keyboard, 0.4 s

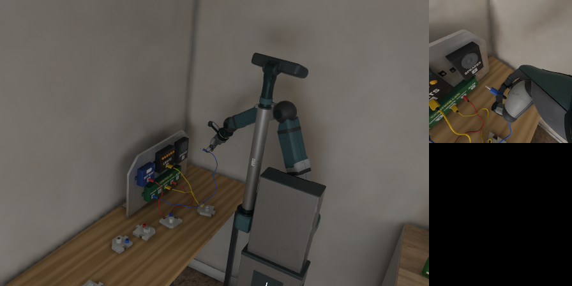R 57 940 1879, -53 82 -21, 17 34 93, 1, tips 18 35 106, 19 56 107, 7 46 62. Base. Camera 2020, 5 42 91, 99 -11 0

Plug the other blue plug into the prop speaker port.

> a36 f72 w43 k14 e9 l7 x1 thumb 0 6 -5 index 1 -5 -5 middle 0 -1 1
